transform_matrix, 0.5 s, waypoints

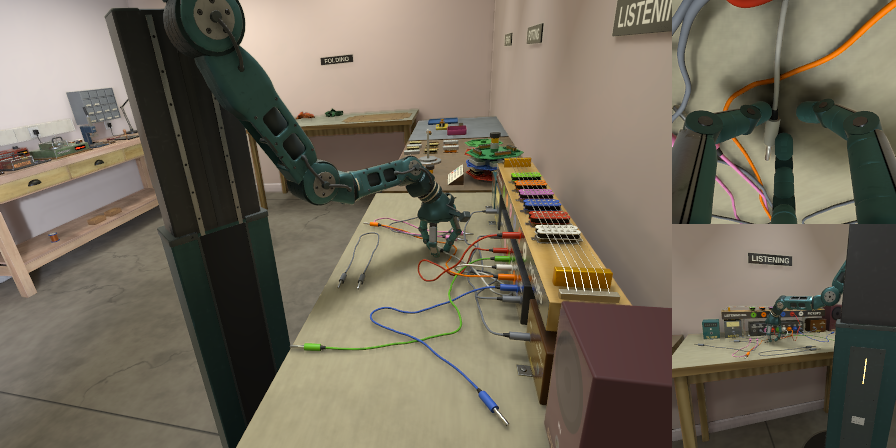R 135 499 18, -1 7 -100, -53 -84 -6, 28, tips 0 -22 153, 19 11 152, -19 11 152. Base. Camera 763 -252 505, -77 52 -38, 59 80 -10
matrix: 0.846 -0.533 -0.006 0.135 -0.531 -0.844 0.072 0.499 -0.044 -0.058 -0.997 0.018; gripper: 0.028; thumb: 0.000 -0.022 0.153; index: 0.019 0.011 0.152; middle: -0.019 0.011 0.152
base: 0.000 0.000 0.000

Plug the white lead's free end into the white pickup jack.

matrix: 0.569 -0.822 -0.015 0.135 -0.820 -0.569 0.069 0.499 -0.066 -0.027 -0.997 0.018
